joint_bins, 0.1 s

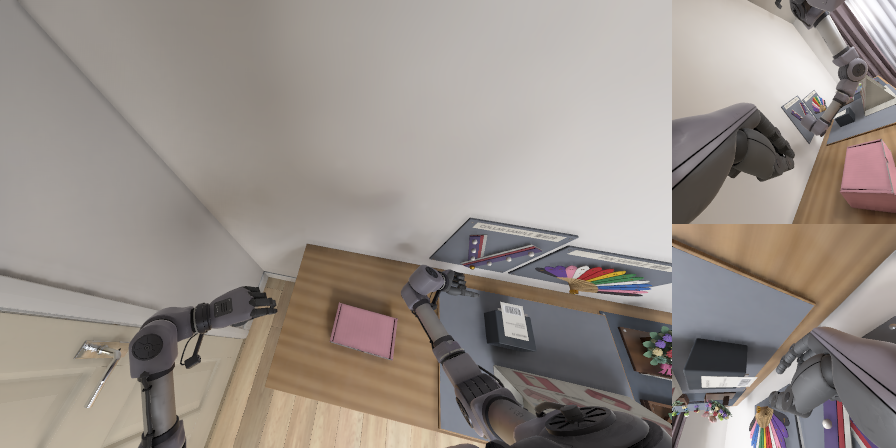R joints -8 12 76 -43 -88 -30, 238 -528 919, -58 -81 -1, 41 -28 -87, 14, tips 15 26 125, 22 67 126, 5 43 74, -11 40 66, -27 38 59. L joints -1 21 121 95 -87 -60, 362 112 1104, 0 -62 -79, 0 79 -62, 0, tips 15 -41 124, 21 -51 126, 5 -49 125, -12 -42 60, -27 -38 55. Torso joints 786. Base. Camera 223 -21 1722, 46 -15 -87, -32 -95 0

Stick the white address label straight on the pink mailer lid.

127 131 122 131 134 132 33 128 128 128 128 127 128 128 128 128 128 128 128 128 128 128 128 129 128 128 128 128 0 128 128 128 128 128 128 128 128 128 128 128 128 128 128 128 128 128 128 128
